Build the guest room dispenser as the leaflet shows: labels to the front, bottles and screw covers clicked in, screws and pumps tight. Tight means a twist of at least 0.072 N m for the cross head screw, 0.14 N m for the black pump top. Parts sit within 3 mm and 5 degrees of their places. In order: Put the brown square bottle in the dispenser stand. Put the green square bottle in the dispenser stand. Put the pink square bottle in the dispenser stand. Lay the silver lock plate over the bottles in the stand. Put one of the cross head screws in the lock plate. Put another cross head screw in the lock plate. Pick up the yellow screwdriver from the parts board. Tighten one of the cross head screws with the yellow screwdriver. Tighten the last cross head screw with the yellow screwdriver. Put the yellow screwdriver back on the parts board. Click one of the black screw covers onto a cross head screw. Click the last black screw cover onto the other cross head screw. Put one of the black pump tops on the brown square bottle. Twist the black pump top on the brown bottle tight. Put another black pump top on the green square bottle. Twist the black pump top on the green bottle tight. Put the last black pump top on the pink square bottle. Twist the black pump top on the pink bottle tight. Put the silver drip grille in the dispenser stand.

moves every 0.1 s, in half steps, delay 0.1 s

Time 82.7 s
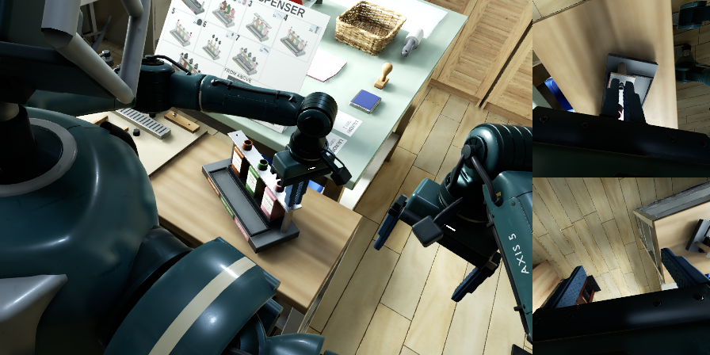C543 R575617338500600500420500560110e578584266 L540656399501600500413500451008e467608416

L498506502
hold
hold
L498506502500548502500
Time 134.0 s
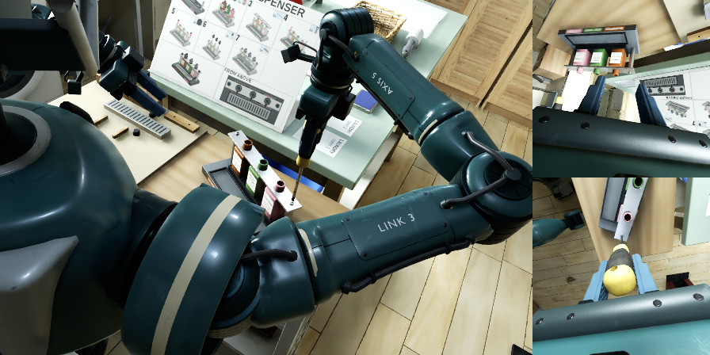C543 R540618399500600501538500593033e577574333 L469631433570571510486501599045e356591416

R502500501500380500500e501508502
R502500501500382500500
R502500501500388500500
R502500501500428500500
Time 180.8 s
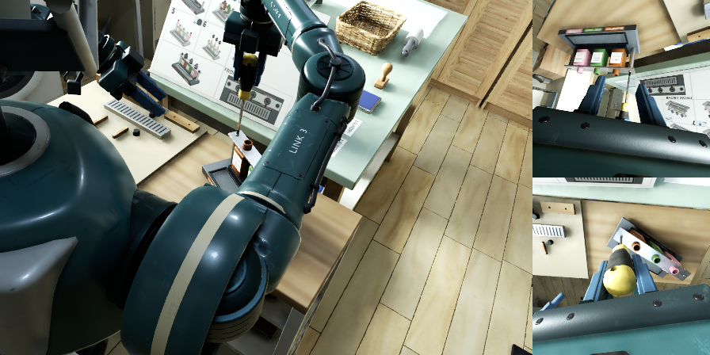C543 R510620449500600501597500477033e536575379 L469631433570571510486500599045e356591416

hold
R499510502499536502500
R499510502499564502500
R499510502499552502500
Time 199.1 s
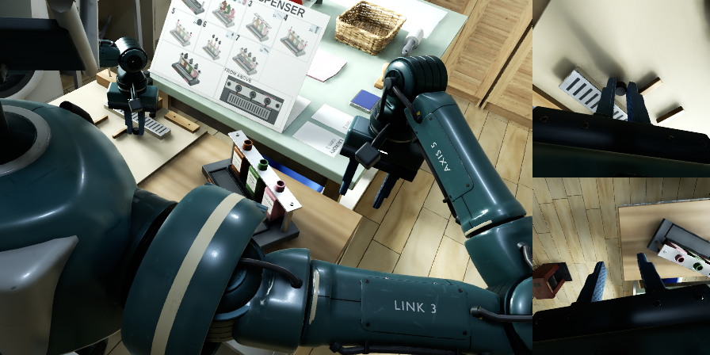C543 R559618371500600500407500537046e582586303 L445678467500600500400500492017e383610426

L500426500e492462506
L500422500
L498424499
L501432498
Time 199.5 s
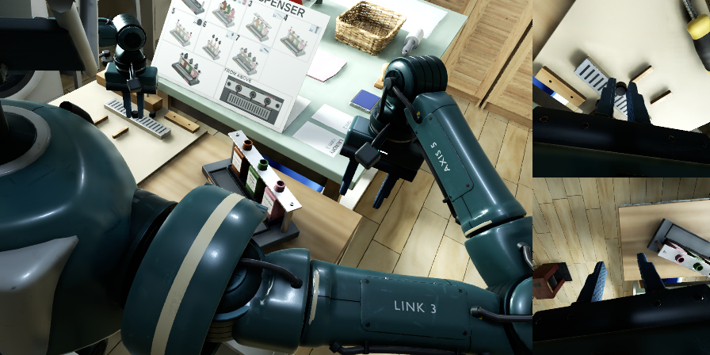C543 R559618371500600500407500537046e582586303 L446665467500600500400500492017e382604427

L500450500
L500468500
L500486500
L500494500
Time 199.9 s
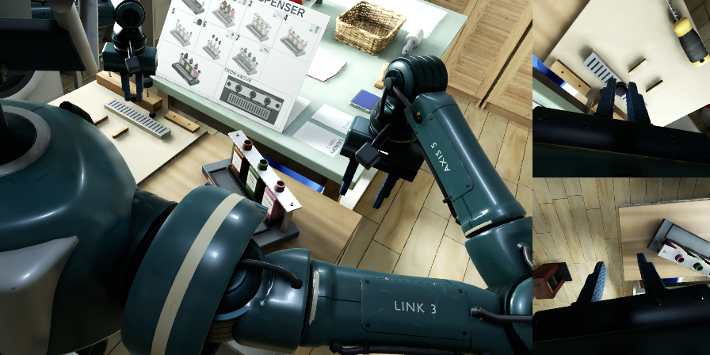C543 R559618371500600500407500537046e582586303 L445654467500600500400500492017e381600427

hold
hold
B500501496
B499503485
B499507470
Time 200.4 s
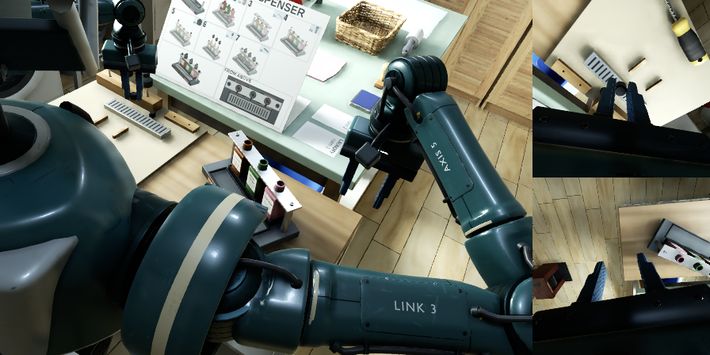C543 R560618371500600500407500538046e582586301 L446653467500600500400500493017e383599428

B499510455
B499513442
B498515432
B498517427
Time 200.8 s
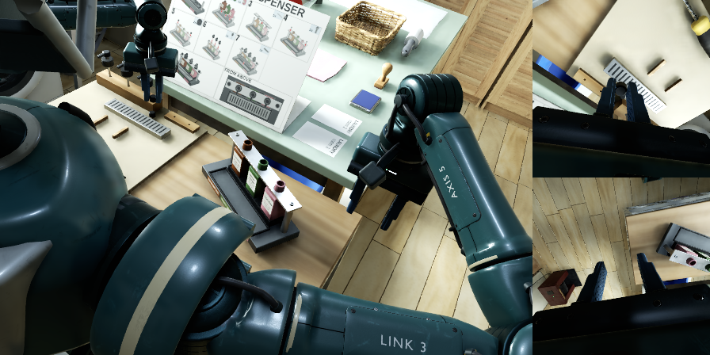C543 R561618359500600500412500548046e576586288 L460653467500600500400500504017e391599435

B498517427
B498516430
B499514437
B499511447
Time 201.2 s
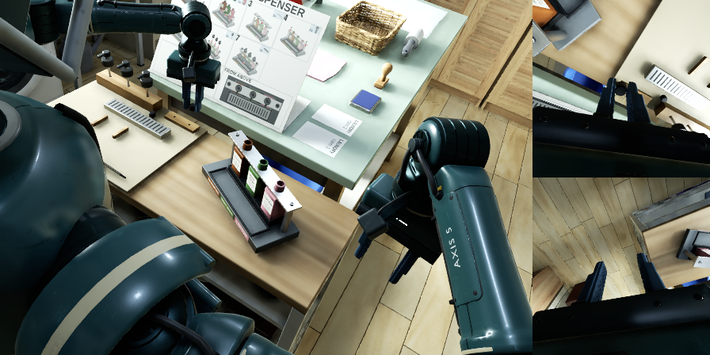C543 R560618336500600500424500565046e560586264 L483653463500600500403500525017e410599446

B499508461
B499505477
hold
hold
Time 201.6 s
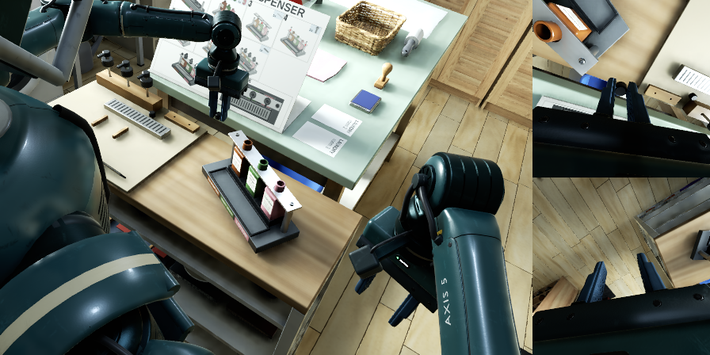C543 R558618323500600500433500574046e549586252 L497653459500600500407500537017e422599451

hold
hold
hold
L500496500500502500500
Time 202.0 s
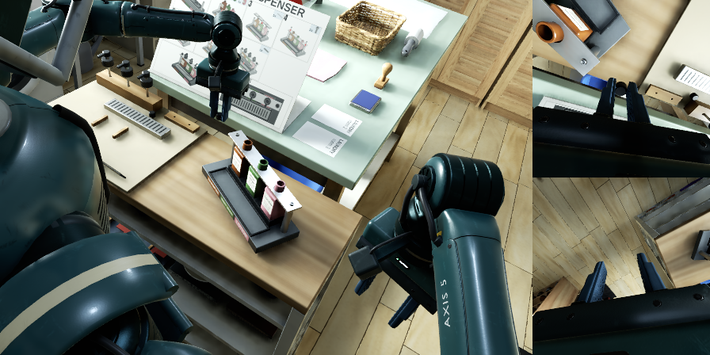C543 R558618323500600500433500574046e549586252 L497653459500600500407500537017e422599451

L502490500500504500500
L504484497500516500500
L505480495500530500500
L509482492500548500500
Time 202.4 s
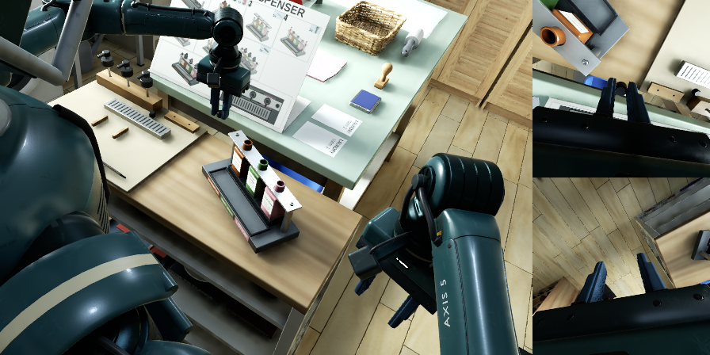C543 R558618323500600500433500574046e549586252 L498651458500600500410500544017e423599451

L512486489500564500500
L516490489502576500500
L516492489502582500500
L516492489502582502500e520486496
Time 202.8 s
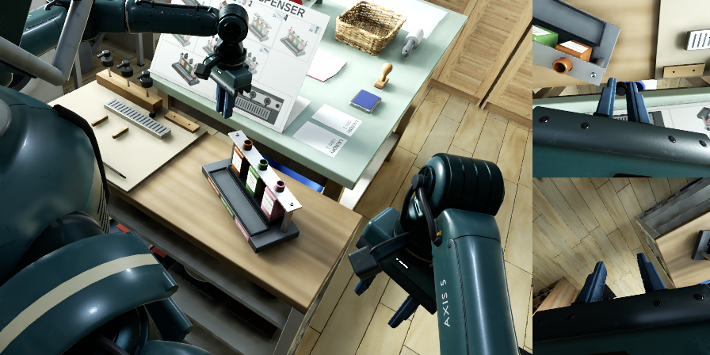C543 R558618323500600500433500574046e549586252 L500648456501600500440500580017e425598451

L516494489500584502500
L516492489500584500500
L516494487500582500500
L516494487502584500500
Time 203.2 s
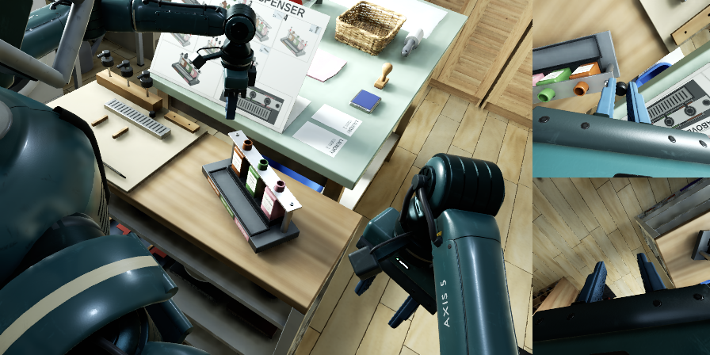C543 R558618323500600500433500574046e549587252 L504646454500600500496500600017e428596450

L516494489502584500500
L516494489502580500500e515492495
L514496489500576500500e513490495
L513502491500564500500
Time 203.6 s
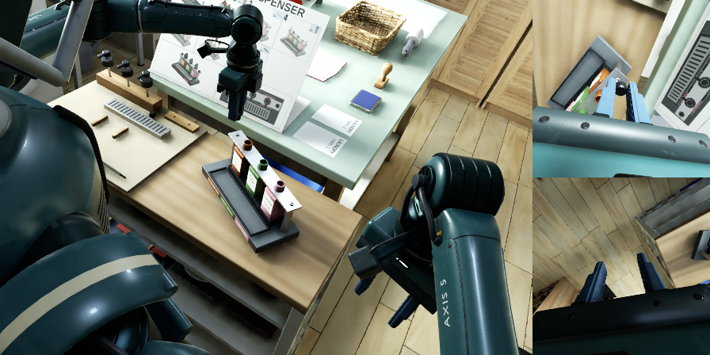C543 R558618323500600500433500574046e549587252 L507645451500600500552500585017e432595449

L511506492500550500500
L507508494502530500500
L502508498502516500500
L500506500500506500500
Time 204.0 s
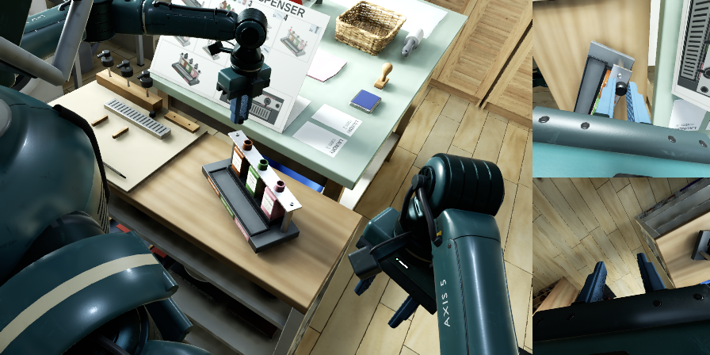C543 R558618323500600500433500574046e549586252 L509646450500600500576500565017e434595448

hold
hold
hold
L500506500
L500514500
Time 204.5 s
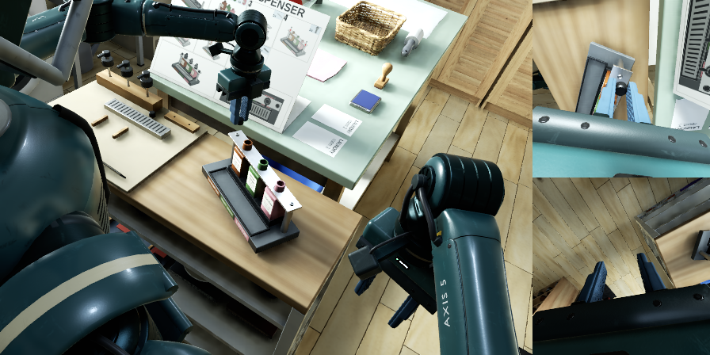C543 R558618323500600500433500574046e549586252 L509647450500600500577500564017e434595448

L498524500
L498528500
L498528500
L500524498
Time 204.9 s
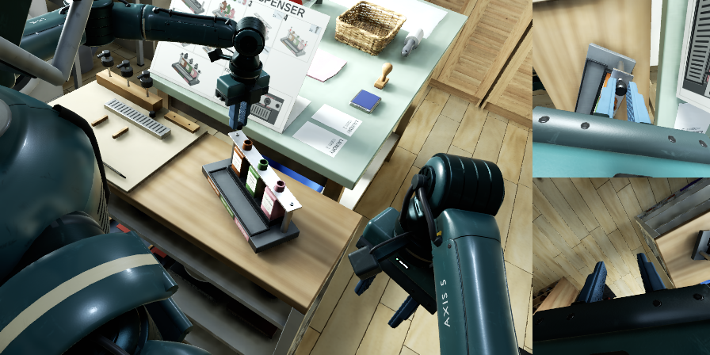C543 R558618323500600500433500574046e549586252 L509651450500600500577500564017e433597448

L500518498
L502512498
L502510500
L502510500
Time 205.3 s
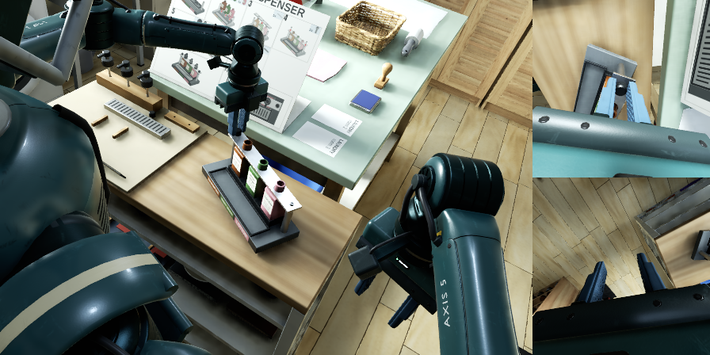C543 R558618323500600500433500574046e549586252 L508655450500600500577500564017e433599448

L502514498
L502520498
L502522498
hold
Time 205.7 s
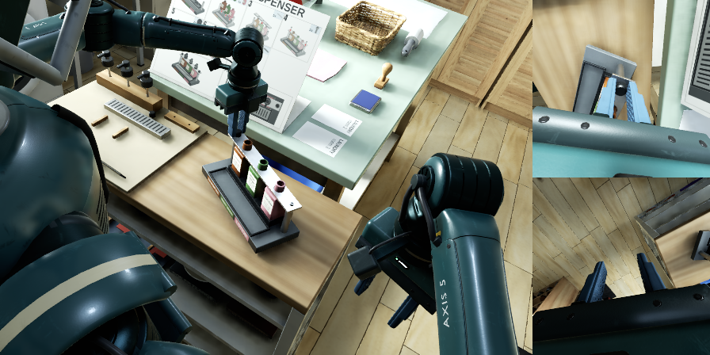C543 R558618323500600500433500574046e549586252 L508656450500600501577499564017e433600448

hold
L502506498
L502492498
L501488496
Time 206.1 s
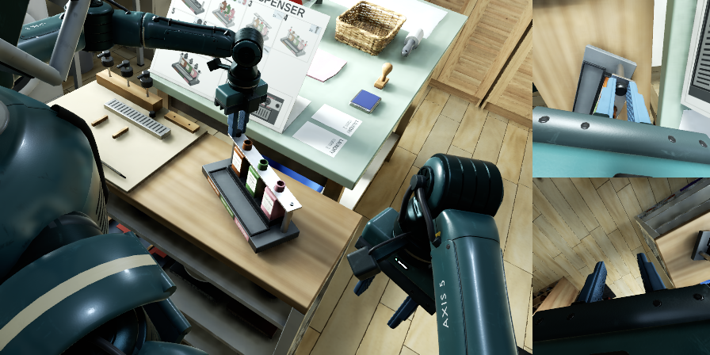C543 R558618323500600500433500574046e549586252 L509656450500600501577499564017e433600448

hold
L502490498
L502492498
hold
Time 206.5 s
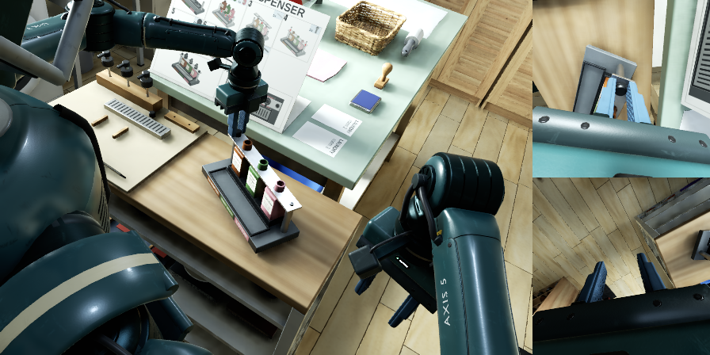C543 R558618323500600500433500574046e549586252 L508656450500600500577500564017e433600448

hold
L502496498
L502498498500500500513
L502500498
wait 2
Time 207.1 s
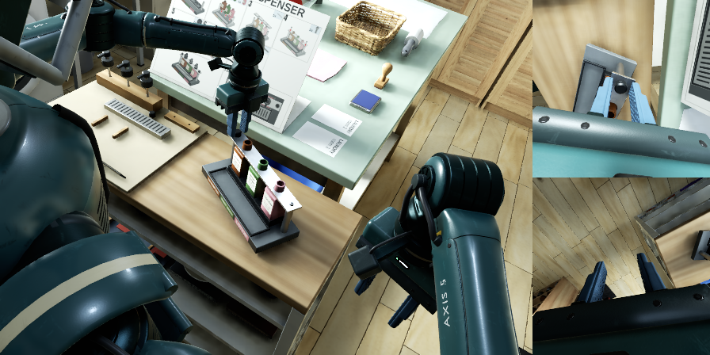C543 R558618323500600500433500574046e549586252 L509655449500600500577500564030e434600447

hold
hold
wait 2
L500494500
L498488500
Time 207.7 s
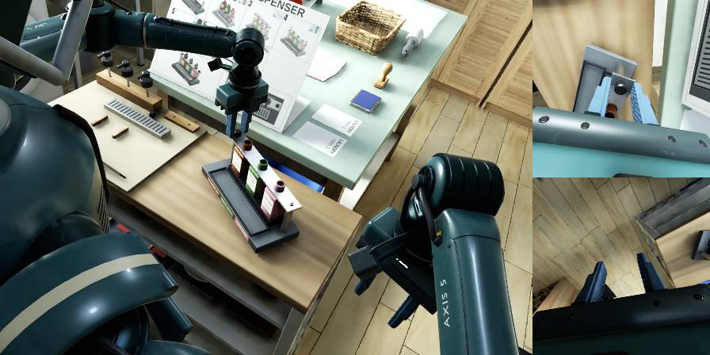C543 R558618323500600500433500574046e549586252 L509656450500600500577500564030e434600447

L493480506500502500500
L482478512502506502495
L466478525505510503500e472480512
L450484537505514503500
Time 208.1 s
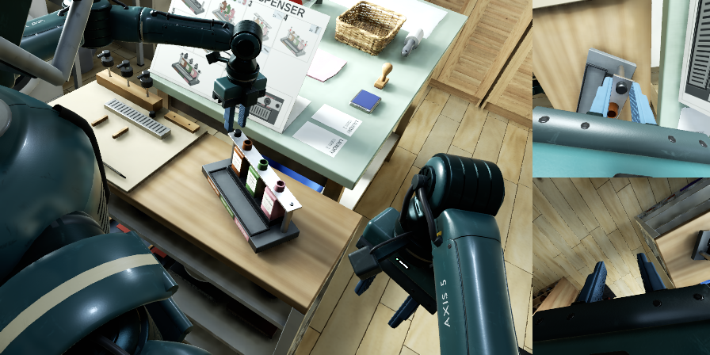C543 R558618323500600500433500574046e549586252 L506652451499600501579500562025e432599448

L432492548507520505500
L420498557509524506500
L413500565511528506500
L410500567511528506500
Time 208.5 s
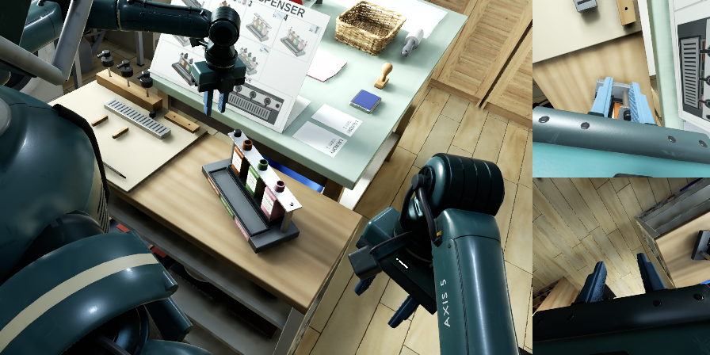C543 R558618323500600500433500574046e549586252 L492650462496600507587500549025e421596452

L408502568512528508500e420490508
L408502568513528505500e415490503
L410502567513528504500e416492499
L410502567513528504500
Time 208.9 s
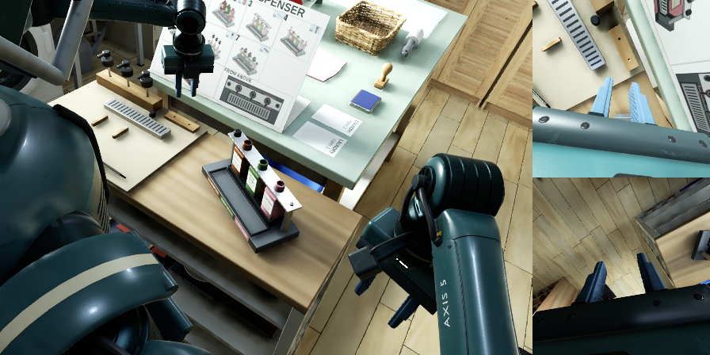C543 R558618323500600500433500574046e549586252 L473650476495598517595499530025e403595453

L417506564513526504500
L424514556511524504500
L441532542509518502500
L459548531506512501500
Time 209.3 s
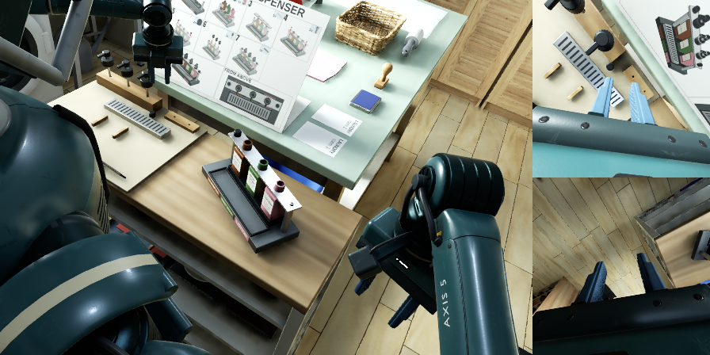C543 R558618323500600500433500574046e549586252 L455652488497597525599500512025e387595451

L479564517
L493574507
L500570502500500500500
L500556500
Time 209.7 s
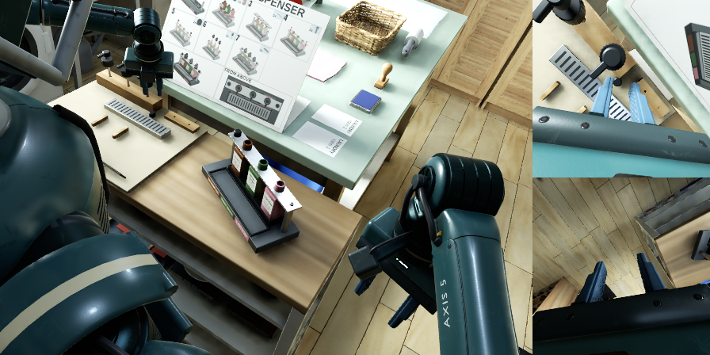C543 R558618323500600500433500574046e549586252 L451666491498596527600500508025e383598450

L500538500
L500524500
hold
hold
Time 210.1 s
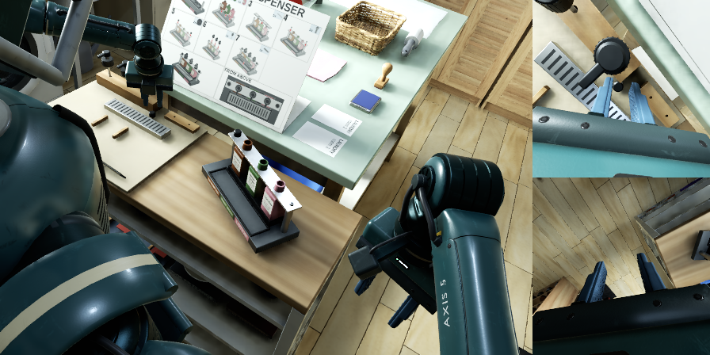C543 R558618323500600500433500574046e549586252 L451673491498596527600500508025e385601450

hold
L500502498500504500500
L499504496500508500500
L499510496500510500500
L499514494500512500500
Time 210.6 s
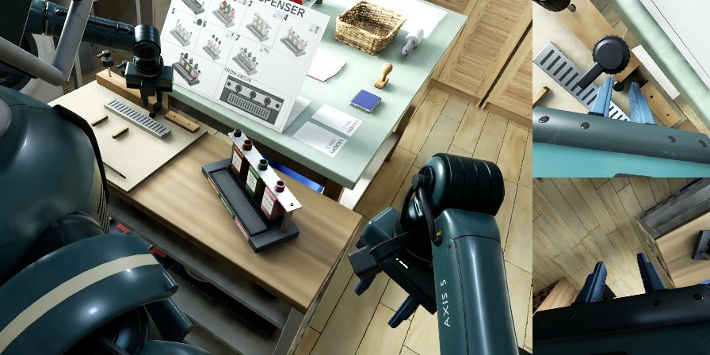C543 R558618323500600500433500574046e549586252 L452674491499596527600500506025e384601450

L497518496500510500500
L500518498500506500500e500498500
L500518500
L502516500
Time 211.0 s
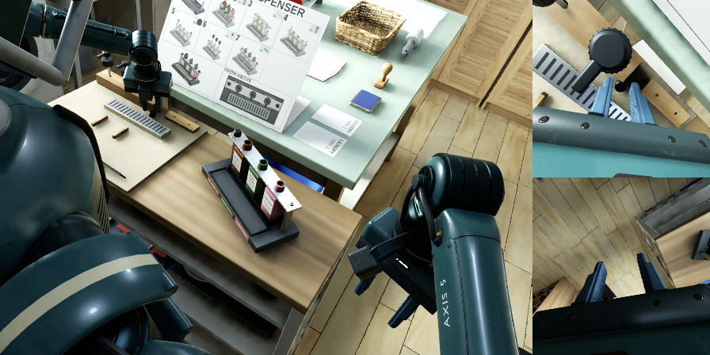C543 R558618323500600500433500574046e549586252 L451677490500596527600500499025e384601450

L500516500
L500510500
hold
hold
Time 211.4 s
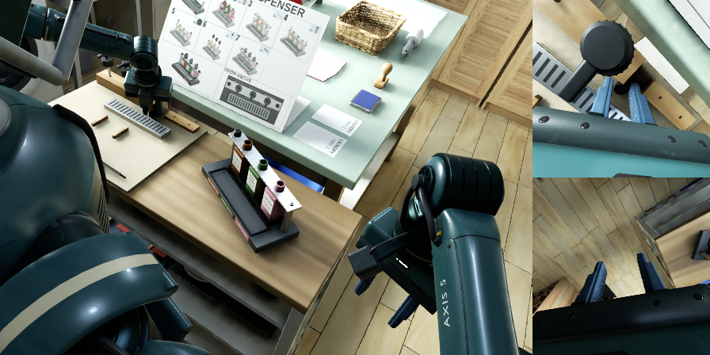C543 R558618323500600500433500574046e549586252 L451680490500596527600500499025e385602450

L500500500502500500475
hold
hold
hold
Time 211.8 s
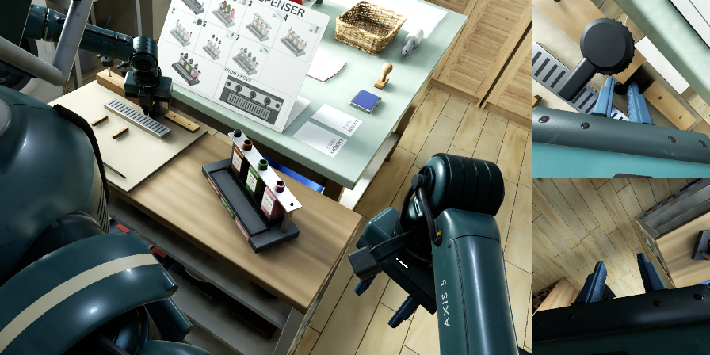C543 R558618323500600500433500574046e549586252 L451680490501596528600500499018e385602450

hold
hold
L500492500
L500482500
L500458500
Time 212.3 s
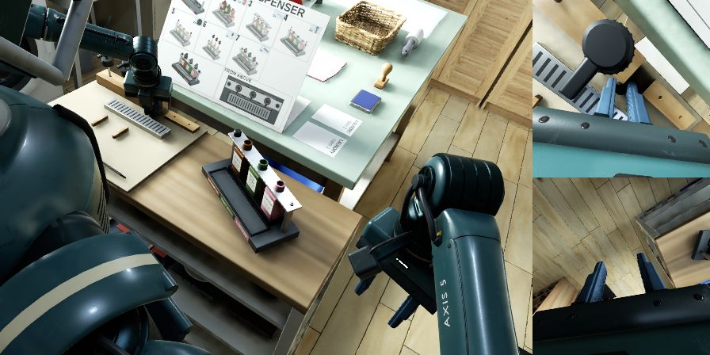C543 R558618323500600500433500574046e549586252 L451679490501596528600500499017e384602450

L500436500
L500412498
L503398495
L513402485
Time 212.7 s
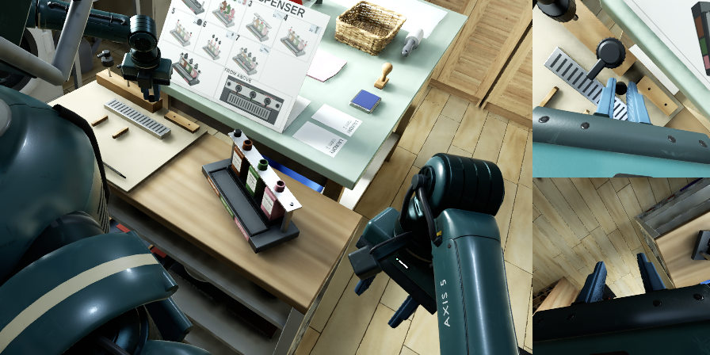C543 R558618323500600500433500574046e549586252 L451662490501596528600500499017e381597449

L529418472498498502500
L549444449498496500500e535482511
L567468429500494500500e552484514
L577486417500494500500
